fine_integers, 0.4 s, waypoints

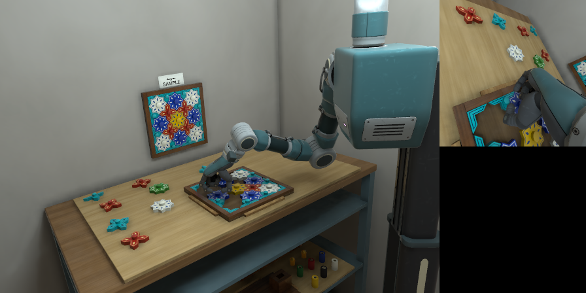R 462 -164 65, -3 -1 -100, 99 -14 -3, 17, tips 17 25 106, 17 69 108, 7 44 74, -10 42 65, -22 39 59. Base. Camera 292 830 580, 14 -93 -33, -99 -12 -8
46225,-16422,6466,-23635,-20533,414,1654,1676,2464,10627,1695,6882,10802,659,4353,7366,-992,4166,6452,-2162,3907,5927,0,0,0

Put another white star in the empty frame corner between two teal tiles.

61641,-16826,6263,-21415,-22799,124,1615,1667,2428,10630,1661,6885,10793,660,4355,7378,-1004,3994,6604,-2139,3902,5950,10,-2,0
